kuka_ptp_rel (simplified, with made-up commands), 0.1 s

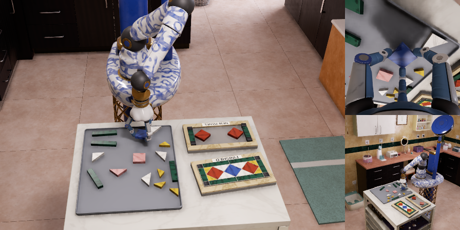R joints -55 45 -61 130 62 44 -137, 405 24 863, 0 0 -100, 6 100 0, 53, tips 0 -34 146, 30 17 146, -30 17 146. Torso joints 547. Base. Camera 1767 33 2001, -79 6 -61, 7 100 1

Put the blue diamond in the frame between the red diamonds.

PTP_REL {A1 -3.65, A2 0.37, A3 -0.84, A4 -0.72, A5 -0.30, A6 1.04, A7 5.43}
GRIP(38.6)
